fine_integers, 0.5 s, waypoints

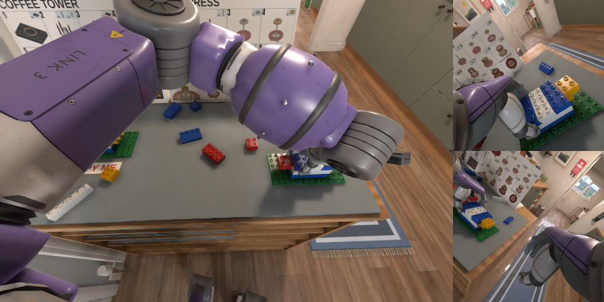R 448 -384 160, 0 0 -100, 88 48 0, 40, tips 15 19 124, 23 74 125, 6 75 125, -10 40 66. L 437 -95 60, 0 -1 -100, -96 -29 0, 57, tips 15 -11 124, 23 -83 125, 6 -83 124, -10 -43 56. Base. Head 15 55. Camera 157 19 435, 55 15 -82, 26 -96 0
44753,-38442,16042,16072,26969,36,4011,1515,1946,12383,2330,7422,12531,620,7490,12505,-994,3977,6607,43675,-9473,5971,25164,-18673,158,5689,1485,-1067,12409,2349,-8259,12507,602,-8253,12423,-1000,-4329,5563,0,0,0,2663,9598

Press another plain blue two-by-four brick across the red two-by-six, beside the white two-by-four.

44840,-38468,16048,16075,26974,32,4039,1529,1971,12401,2328,7442,12534,617,7509,12511,-995,3957,6606,43660,-9471,6759,25153,-18655,14,4291,1582,-2261,12310,2349,-7650,12508,628,-7645,12417,-997,-4284,5595,9,-5,-1,2659,9598
